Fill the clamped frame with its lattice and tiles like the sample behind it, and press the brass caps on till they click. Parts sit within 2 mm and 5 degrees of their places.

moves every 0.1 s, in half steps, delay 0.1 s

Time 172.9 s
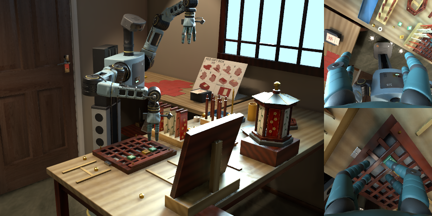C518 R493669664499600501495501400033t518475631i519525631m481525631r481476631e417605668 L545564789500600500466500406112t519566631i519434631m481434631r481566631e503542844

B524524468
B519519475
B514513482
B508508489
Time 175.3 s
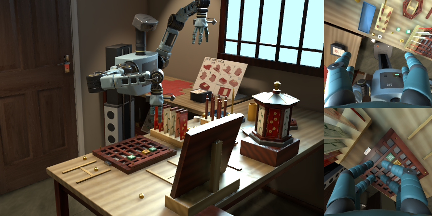C518 R497645670500600501499501400013t518485629i519513629m481512629r481488629e421604678 L559564784500600500456500410112t519566631i519434631m481434631r481566631e525542844

R590408594498460501500
R604442609498458501500e640498480
R613472617500458500500e642488493
R617500620502460499500e634482503
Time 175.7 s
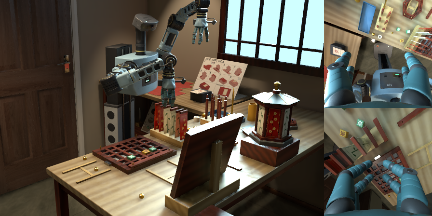C518 R513630685499600500523500403021t518481631i519518631m481519631r481482631e441605673 L560564784500600500455500410112t519566631i519434631m481434631r481566631e525542844

R613522617502462499500e627478515
R604552609501466497500e611492520
R587584593501468497500e594514522
R560616566501476497500e558536515
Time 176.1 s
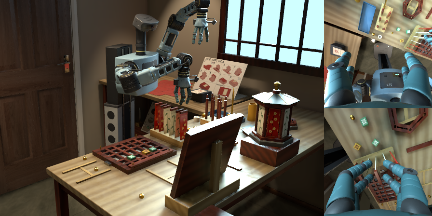C518 R532635704499600500544500410022t518481631i519518631m481519631r481481631e463602675 L560564784500600500456500410112t519566631i519434631m481434631r481566631e525542844

R532638539501482497500e524550508
R511640517e501552502
R502628506
R497602502
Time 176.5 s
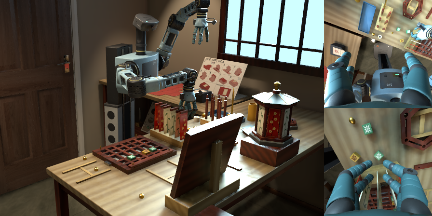C518 R538658711499600500552500415022t518481631i519518631m481519631r481481631e471609677 L560564784500600500455500410112t519566631i519434631m481434631r481566631e525542844

R497574502
R498546501
R498526501
hold
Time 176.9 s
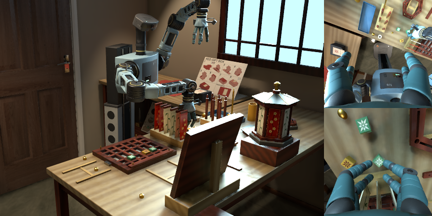C518 R538670711500600500553500415022t518481631i519518631m481519631r481481631e470614677 L560564784500600500456500410112t519566631i519434631m481434631r481566631e525542844

hold
R499500503
hold
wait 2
R500510500
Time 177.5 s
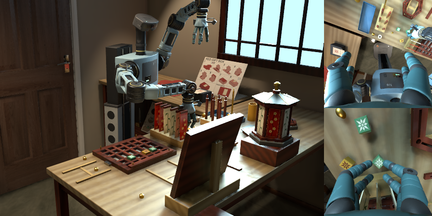C518 R538671711500600500553500415022t518481631i519518631m481519631r481481631e469615677 L560564784500600500456500410112t519566631i519434631m481434631r481566631e525542844

R502526499
R502544499
R502554499
R500546500
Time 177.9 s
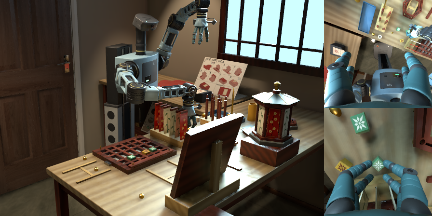C518 R539677710500600500553500415022t518481631i519518631m481519631r481481631e470616677 L560564784500600500456500410112t519566631i519434631m481434631r481566631e525542844

R498534501t500503500i500498500m500497500r500503500
R498518501t500503499i500495498m500494498r500505498
R498510501t500503500i500498500m500498500r500502500
Rt500502500i500496499m500496499r500504499
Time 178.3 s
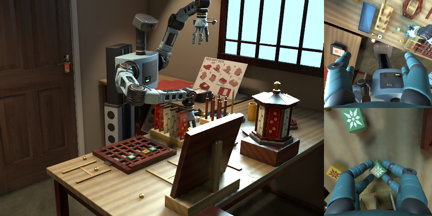C518 R539682710500600500553500415017t518483630i519516630m481516631r481484630e470619678 L560564784500600500456500410112t519566631i519434631m481434631r481566631e525542844

Rt500501501i500500501m500501501r500500501
Rt500502499i500497499m500496499r500504499
Rt500504501i500497501m500497501r500503501
Rt500504500m500496500r500504500
Rt500504501i500500501m500501501r500498501
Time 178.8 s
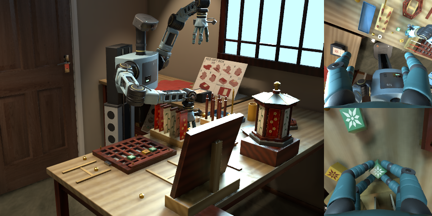C518 R539683710500600500553500415012t518486631i519514630m481513631r481487631e470619678 L560564784500600500456500410112t519566631i519434631m481434631r481566631e525542844

Rt500501499i500497499m500496499r500503499
Rt500504497i500492496m500491496r500509496
Ri500491496m500490496
Rt500504498
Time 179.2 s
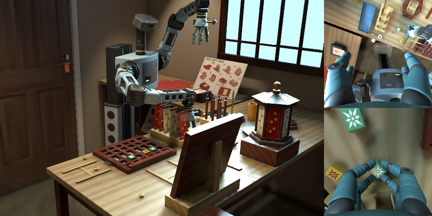C518 R539683710500600500553500415009t518488631i519512631m481512631r481488631e470619678 L560564784500600500456500410112t519566631i519434631m481434631r481566631e525542844

Rt500504499
hold
hold
R499490503t500505498i500492497m500491496
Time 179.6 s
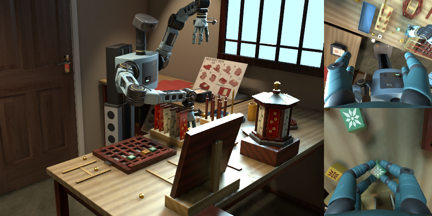C518 R539683710500600500553500415008t519488630i519512630m481511631r481488630e470619678 L560564784500600500456500410112t519566631i519434631m481434631r481566631e525542844

R499480503r500508497
R499456503
R498430501i500491496m500491496
R498396501r500509497
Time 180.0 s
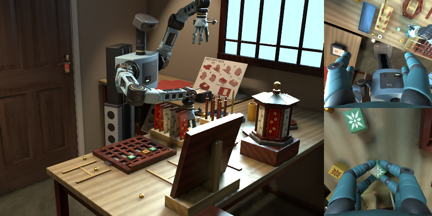C518 R539680710500600500553500415007t519488630i519512630m481511630r481488630e470618678 L560564784500600500456500410112t519566631i519434631m481434631r481566631e525542844

R498368501t500506498i500490496m500490496r500510496
R497348502498502501500i500490496m500489496
R493336500498504501500
R475336490500510500500e497438499
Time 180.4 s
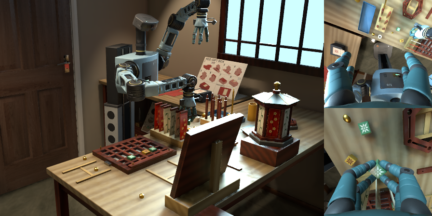C518 R539659710501600500552500415007t519488630i519511630m481511630r481488630e470612677 L559564784500600500456500410112t519566631i519434631m481434631r481566631e525542844

R450344478501514502500r500511496e471424493
R416368459501520502500e432436484
R386396443501522502500
R362430432501524502500
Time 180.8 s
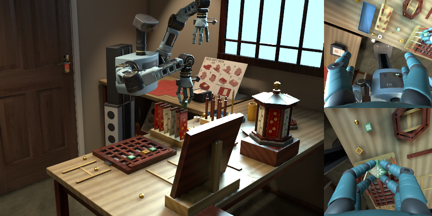C518 R532633706501600500546500411006t519488630i519511630m481511631r481489631e465600675 L560564784500600500456500410112t519566631i519434631m481434631r481566631e525542844

R351458425499526503500
R347484423499528503500
R348506425499528503500
R353536429499528503500
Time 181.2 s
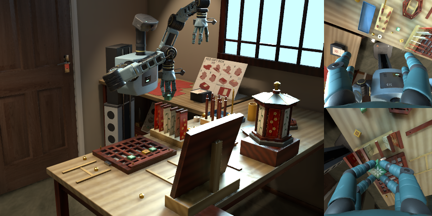C518 R507623694501600500532500405006t519488630i519511630m481511631r481489631e440600673 L559564784500600500456500410112t519566631i519434631m481434631r481566631e525542844

R362566432499528503500
R382598444499528503500
R402624452499526503500
R428642466498526501500e409506569
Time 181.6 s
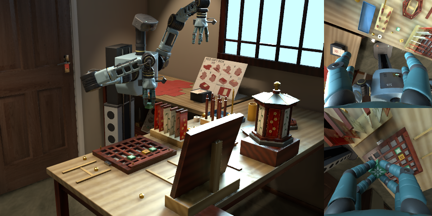C518 R484633681501600500516500401006t519488630i519511630m481511631r481489631e411604683 L559564784500600500456500410112t519566631i519434631m481434631r481566631e525542844

R447650477498522501500e437504553
R466644489498520501500
R480628494498516501500
R489602498
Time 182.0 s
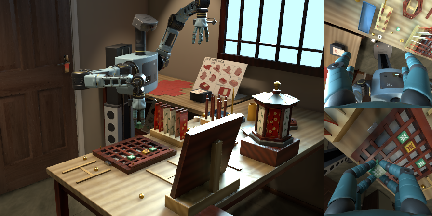C518 R473659676500600500502500400006t519488630i519511630m481511631r481489631e399605693 L559564784500600500456500410112t519566631i519434631m481434631r481566631e525542843

R494574502497506499500
R497546502
R499524503499502498500
R499510503
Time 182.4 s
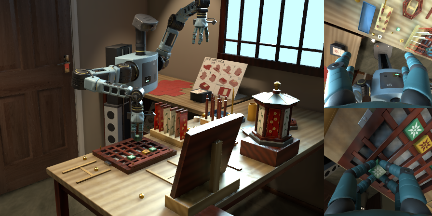C518 R472674676500600499497499400006t519488630i519511630m481511631r481489631e399604693 L560564784500600500456500410112t519566631i519434631m481434631r481566631e525542843

Ri501490496m501489495r501510496
hold
hold
R501500502500498500500
R504504502501496502500
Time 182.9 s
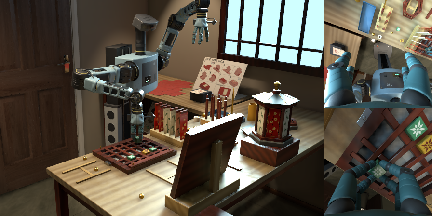C518 R472675676500600500496500400006t519488630i519511630m481511630r481489631e399603693 L559564784500600500456500410112t519566631i519434631m481434631r481566631e525542843

R504510502
R501516502
R499520503
R498520504
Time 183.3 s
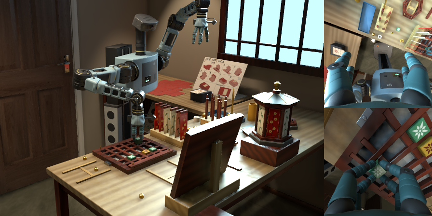C518 R473677675499600500498500400006t519488630i519511630m481511630r481489631e400604692 L559564784500600500456500410112t519566631i519434631m481434631r481566631e525542843

R499516503
R499510503t499504498i501492497m501492496r501508497
R499506503t500501500i500497499m500497499r500503499
R499504503t500499500i500501500m500501500r500499500
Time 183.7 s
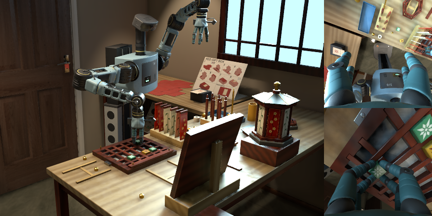C518 R472680675499600500498500400006t519488630i519511630m481511630r481489631e401603691 L559564784500600500456500410112t519566631i519434631m481434631r481566631e525542844

Rt500497500i500503500m500503500r500497500
Rt500495500i500505500m500505500r500495500
Rt500492500i500508500m500509500r500491500
Rt500492501i500509501m500510501r500490501
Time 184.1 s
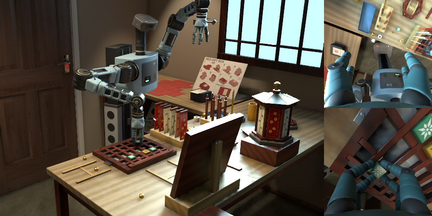C518 R472681676499600500498500400012t519485630i519514630m481513630r481487630e401603691 L559564784500600500456500410112t519566631i519434631m481434631r481566631e525542843

Rt500493501i500508501m500509501r500491501
Rt500495501i500507501m500507501r500493501
Rt499496501
Rm500504501
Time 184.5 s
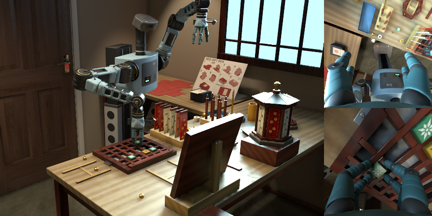C518 R473681676499600500498500400028t519478631i519522631m481522631r481478631e401603691 L559564784500600500456500410112t519566631i519434631m481434631r481566631e525542843

Ri500502501r500498501
Ri500501501m500502501r500499501
Rt500499501i500500501m500501501r500500501
hold
R498500501t501501500i500499500m500500501r500501500
R498494501m500499500
R498476501t500503499i500497499m500497499r500504499e490506507
R499448503500498500500t500506498i500492497m500492497r500509497
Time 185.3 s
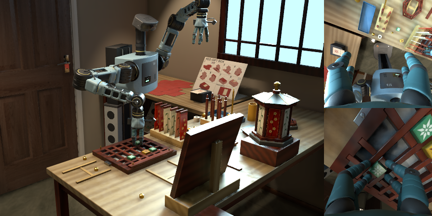C518 R473680675499600500498500400030t519477631i519523631m481522632r481478631e401603691 L560564784500600500456500410112t519566631i519434631m481434631r481566631e525542843

R502416506500494500500t500509497i500487496m500487496r500513496
R505384511500488500500t500501501i500499501m500499501r500500501
R512362518500484500500t500500501i500500501m500500501r500500501
R524348530500480500500t500497501i500505502m500505502r500495502e520508482
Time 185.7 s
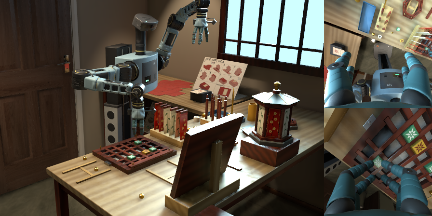C518 R473665676500600500502500400017t519483630i519516630m481515630r481485630e399604693 L559564784500600500456500410112t519566631i519434631m481434631r481566631e525542844

R541348547501476502500e547508459
R558358567501472502500i500502501e578504437
R577380588501470502500
R593410606501470502500r500499500
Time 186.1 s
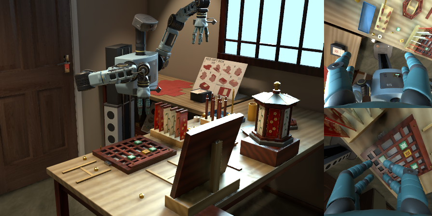C518 R481640684500600500517500401022t519481631i519519631m481518631r481482631e405605687 L559564784500600500456500410112t519566631i519434631m481434631r481566631e525542843

R605440620500470500500
R612468627502470499500
R614490631502470499500
R614508634503470501500e685482487
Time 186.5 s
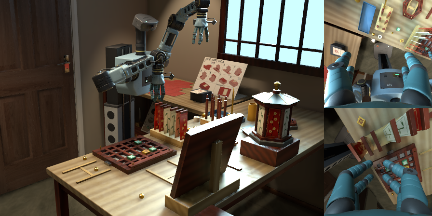C518 R499630704499600499534499406022t519481631i519519631m481519631r481481631e431602675 L560564784500600500455500410112t519566631i519434631m481434631r481566631e525542844

R610530629502472499500
R603558621502474499500
R585590600501480497500
R555622569502484496500
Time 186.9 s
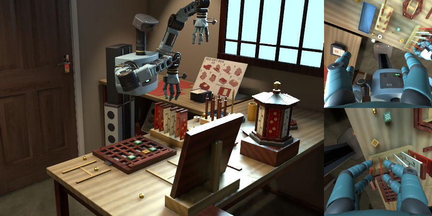C518 R518636725498600499549500413022t519481631i519519631m481519631r481481631e462600675 L560564784500600500455500410112t519566631i519434631m481434631r481566631e525542844

R530640538502488496500
R509640518e503552501
R500622507
R498596504
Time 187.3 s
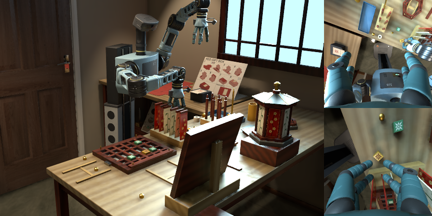C518 R524659731499600499554500416022t519481631i519519631m481519631r481481631e471608677 L560564784500600500456500410112t519566631i519434631m481434631r481566631e525542844

R499568503
R499540503
R498520501
hold
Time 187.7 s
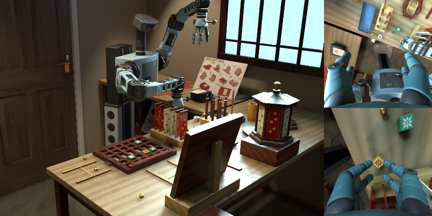C518 R524671731500600500554500416022t519481631i519519631m481519631r481481631e470613677 L560564784500600500456500410112t519566631i519434631m481434631r481566631e525542844

hold
hold
R499500503
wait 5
R498500501
hold
hold
R497512499
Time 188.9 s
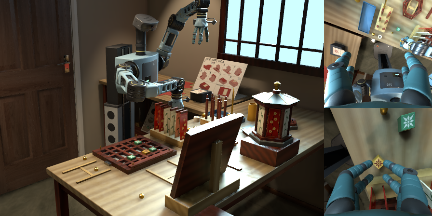C518 R524672731500600500554500416022t519481631i519519631m481519631r481481631e470614677 L560564784500600500456500410112t519566631i519434631m481434631r481566631e525542844

R499526498
R499544498
R499552498
R497546499
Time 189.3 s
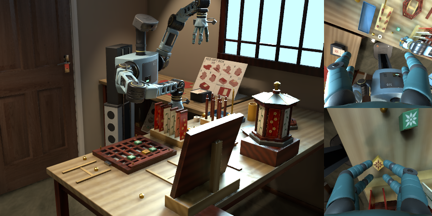C518 R524676731500600500554500416022t519481631i519519631m481519631r481481631e470616677 L560564784500600500456500410112t519566631i519434631m481434631r481566631e525542844

R498532501t500503501i500497500m500497500r500503500
R498518501t500502500i500494499m500495499r500505499
R498510501t500502500i500498500m500498500r500502500
Rt500503499i500495499m500495499r500505499
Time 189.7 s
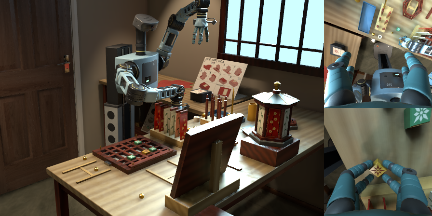C518 R524682731500600500555500416016t519483631i519516631m481516631r481484631e470619678 L560564784500600500456500410112t519566631i519434631m481434631r481566631e525542844

Rt500501500i500501500m500501500r500500501
hold
Rt500504501i500496501m500497501r500504501
Ri500496500r500505500
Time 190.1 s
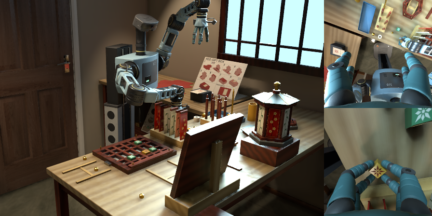C518 R524683731500600500554500416015t519484631i519515631m481515631r481485631e469619678 L560564784500600500456500410112t519566631i519434631m481434631r481566631e525542844

Rt500505500i500495500r500506500
Rt500502499i500498499m500499499r500502499
Rt500504498i500493497m500494497r500507497
Rt500507497i500488495m500488495r500511495
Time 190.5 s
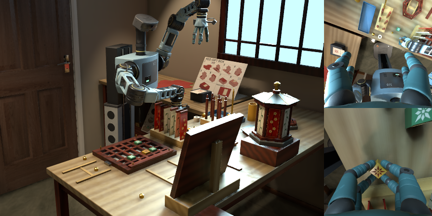C518 R524683731500600500554500416010t519488632i519513632m481513632r481488632e469619678 L560564784500600500456500410112t519566631i519434631m481434631r481566631e525542844

Rt500509496i500485494m500486494r500513494
Ri500486494
Ri500487495m500488495
hold
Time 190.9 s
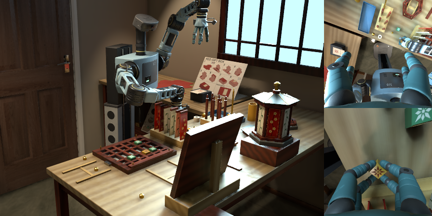C518 R524683731500600500554500416006t519489630i519511631m481511631r481490631e469619678 L560564784500600500456500410112t519566631i519434631m481434631r481566631e525542844

hold
R499490503
R499480503
R499454503
